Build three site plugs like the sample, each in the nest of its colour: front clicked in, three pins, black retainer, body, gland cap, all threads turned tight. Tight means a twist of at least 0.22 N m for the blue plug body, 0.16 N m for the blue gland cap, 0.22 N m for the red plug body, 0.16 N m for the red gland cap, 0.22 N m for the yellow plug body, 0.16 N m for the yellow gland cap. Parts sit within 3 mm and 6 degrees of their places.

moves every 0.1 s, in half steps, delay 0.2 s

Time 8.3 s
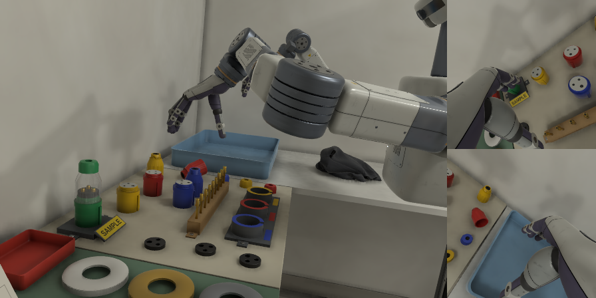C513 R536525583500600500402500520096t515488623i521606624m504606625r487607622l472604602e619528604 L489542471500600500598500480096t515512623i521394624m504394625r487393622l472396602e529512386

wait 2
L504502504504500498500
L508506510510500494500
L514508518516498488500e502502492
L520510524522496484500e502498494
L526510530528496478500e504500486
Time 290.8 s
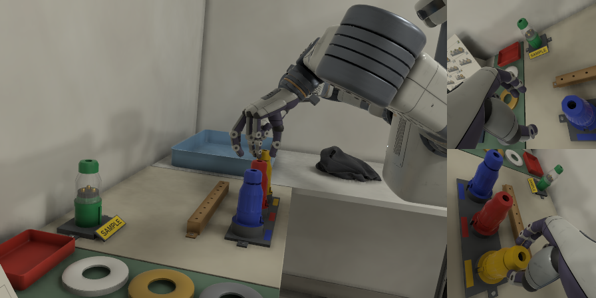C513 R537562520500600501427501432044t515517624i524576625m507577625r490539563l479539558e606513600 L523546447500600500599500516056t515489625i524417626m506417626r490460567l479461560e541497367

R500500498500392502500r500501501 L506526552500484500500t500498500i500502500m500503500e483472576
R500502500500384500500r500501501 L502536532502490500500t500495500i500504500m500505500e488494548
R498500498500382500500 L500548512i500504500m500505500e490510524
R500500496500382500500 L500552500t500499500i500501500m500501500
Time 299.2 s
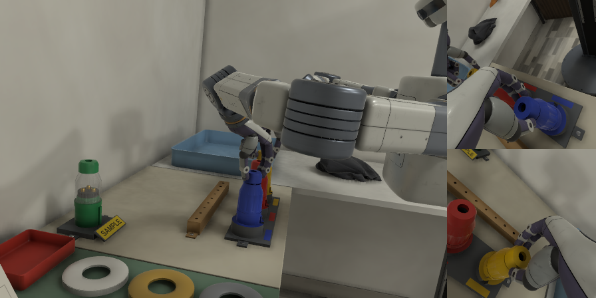C513 R537563520499600499402499518035t514521624i524571626m506572625r490543556l478542551e592512594 L524563462500600501420501440035t517479624i524429625m506429625r490457556l478458551e533517375

R500500498502540498500t500502500i500499500m500499500 L500500502498540500500t500497500i499502500m500502500
R500500498502508498500t500499500i500501500m500501500 L500500502498510500500t500502500i500499500m500499500
R502500500502474498500t500497500i500503500m500503500 L502500502498474500500t500504500i500497500m500497500
R502502500502442498500t500495499i500504499m500504499 L502502502498442500500t499505500i500496500m500496500e514496454
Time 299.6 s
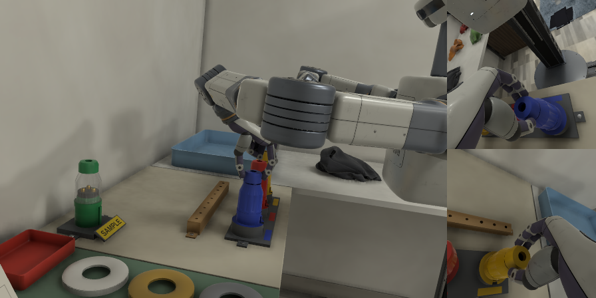C513 R537563520498600499423499563036t515521625i524572626m506573626r490543556l478542550e578509584 L524563462501600502401501486036t517479624i524428625m507428625r490457556l478458550e529517387

R502502500502412498500i500504500e581512561 L502500500498412500500
R502500500500394500500m500501500r500499501l500500501 L502498498498396500500r500500501l500500501
R502498502500390500500i500501500m500499500r500498504l501498503e603512557 L502498498500392500500t499500500r500500503l500500503
R500498502500396500500t501501500r500499503l501498505 L502500500500396500500t499499500r500502506l501503504
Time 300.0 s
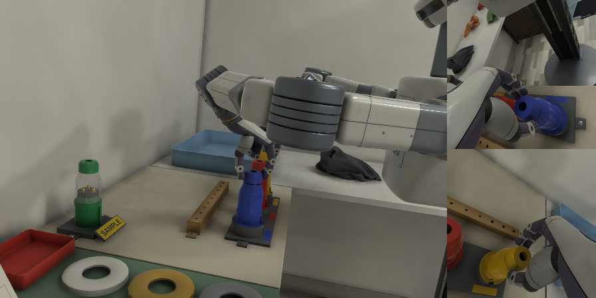C513 R537563519500600500406500533045t514517624i524576625m506577625r490543556l478542550e587510591 L524563462500600501412501453044t517484624i524424626m507424626r490457556l478458550e531517379

R498498502500404502500r500498506l501497505e562506527 L500500500500402500500r500503507l501501504e543476434
R498500502498408502500r500500504l501499505 L500500500500408500500t499499500r500502505l501503504e538460448
R498500504498414500500r500500504 L500500500502414500500t499499500r500500502l501502503
R498500502500416500500r500500502l500501503 L500500500502416500500r500500502l501501503e526460476
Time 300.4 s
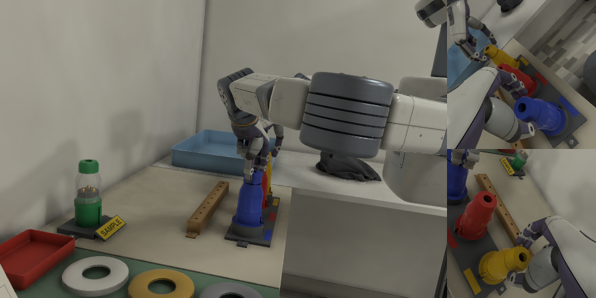C513 R537563519500600500405500469045t515516624i524577625m506576625r490542559l478540554e604512600 L524563462500600500458500409045t516484625i524424626m507424626r490458560l478460554e540514364

R498500500500418500500r500500502l500500502e478526494 L500500500500418500500r500500502
R498502500500418500500e468540492 L500498500500418498500
R500502502500418500500r500500502 L500500500500420498500r500501501l500500501e496490512
R500500500500418500500r500499501 L500500502500418500500l500500501
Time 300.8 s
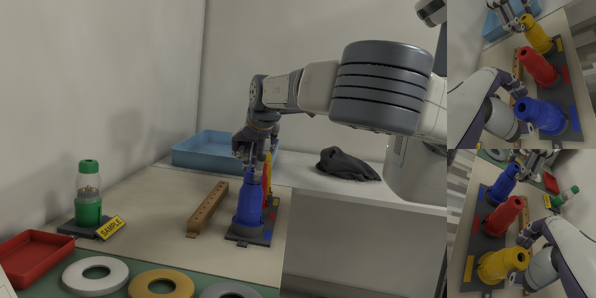C513 R537563520500600500440500420045t515517624i524577625m506576625r490541564l479539559e604515600 L524563462500600500517500402044t515483624i524424626m507424626r490459564l479462558e545505358

R498500500500414500500r500499501 L498500500500412500500
R498502500500406500500 L498498500500404502500
R500502500500396502500e420508453 L498498502500394500500
R500502500502388502500 L498500504500388500500
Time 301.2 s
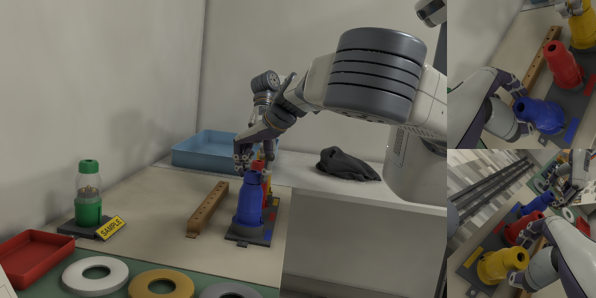C513 R537563520500600500493500400045t515517624i524577625m506576625r490541566l479539560e595521596 L524563461501600500568499426044t515483624i524424626m507424626r490460566l479461559e543503362

R500500500502390502500t500504500i500495500m500495500e421486439 L498500502500390500500t500495500i500506500m500506500e457474614
R500500500502408500500 L500500500498408500500
R500498500502432500500t500504500i500495500m500495500 L502500498498432500500t500495500i499506500m500506500
R500500500500464500500t500502500i500499500m500499500 L502500500498462500500t501486497i499506498m499506497
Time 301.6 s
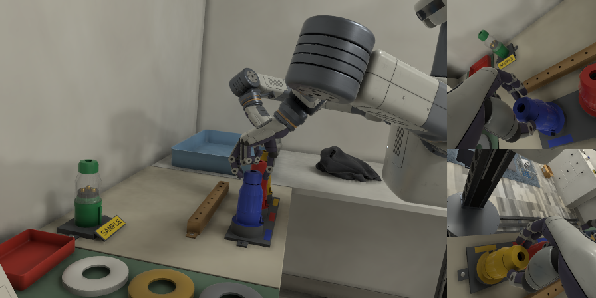C513 R537563520500600500569500428043t515517624i524576625m506575625r490540566l479539560e579521586 L524563462501600501600499500042t515482625i524425626m507425626r490460566l479461559e534498380

Rt501523495i499490498m500490497r500500498l500501498 Lt504467490i498515496m499515494r500500497l500499498
Rt503542485i498480494m500481492r500500497l501500497 Lt506454480i497523492m499522490l501500497
Rt505550476i497474491m499476489 Lt506457482i497522493r500500497
Rt504548477r500500497l501501497 Lt505458483i497523493m499523491r500500497l501499498
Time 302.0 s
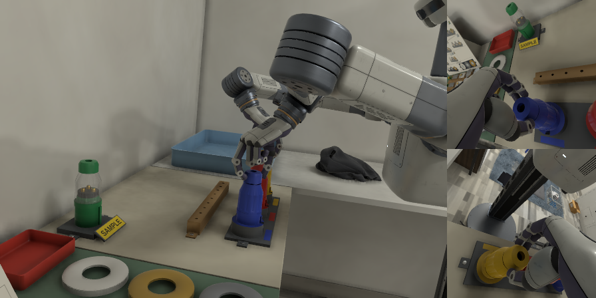C513 R537563520500600499588500453037t516520624i524572625m506572625r490540566l478539559e573521581 L524563462500600500595500532035t514479624i524429625m506428625r490460565l479461559e531497390

R502500498502518500500t504548477i496474491m499475489r500500497l501501497 L500500498500518500500t504462485i498521494m499521492r500500497l500500498
R500500498500544500500t503544480i497475492m500476490e524494522 L500500498500544498500t504467489i498517495m499517494l500500498
R500500498500574500500t502539485i498479494m500480493r500500497l500500498 L500500498500574498500t503474493i498513497m500513496r500500497l500500498
R500500498500600500500t501532490i498483496m500484495l500500498 L500500498500598500500t501481495i498509498m500510497l500499498e535518396
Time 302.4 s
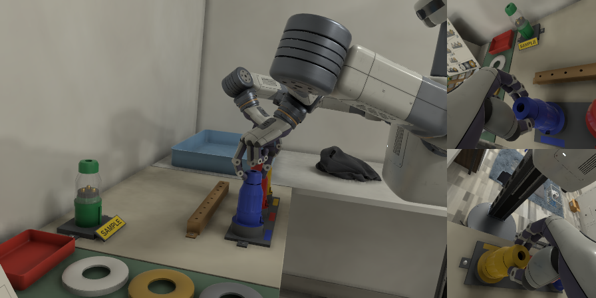C513 R537563520500600500586500449034t516522624i524571625m505571625r490540562l479540555e574521581 L524563462500600500596500528033t515478624i524430625m506429625r490460561l479460555e531497389

R500500500500610500500t501524493i498488497m500488496r500501497l500500498 L500500498502610500500t500486497i499507498m501507498r500499497l500499498
R500500500498612502500t501517496i498492498m501491497l500501498e588492557 L500500498502614500500t499490498i500505499m500505499l500499498e553524394
R500500500498604502500t501511498i499495499m501494499r500501498 L500500498502606500500t499489498i500506499m500506499e547514420
R500500500498596500500t501509498i499496499m500495499r499501498 L500502498502596500500t500482496i499509498m500509497r499499499l500499499
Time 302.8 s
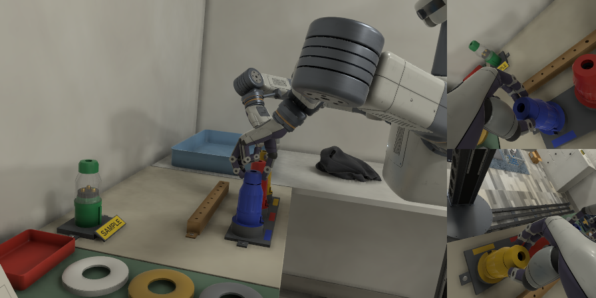C513 R537563520500600501539501408034t515521624i524571625m506571625r490540559l479540553e586521591 L524563462501600499594499466035t516479624i523429625m506428625r490460558l479460553e538501371

R500500500498586500500t501515497i499493499m500492498r499501499l500501499 L500502498502586500500t501473492i498514496m500514495r499498500
R500500500498584500500t503524494i498489498m499488496r499502500l500501500 L498502498502584498500t501470491i498516496m500515495r500498499
R500500500500582500500t504534489i498483496m499483494 L498500500502582498500t501469490i498516496m499516495
R500500500500582500500t505538487i497482495m499481493r500501500e526480508 L498500500502582498500t501469490r500499499e488540504
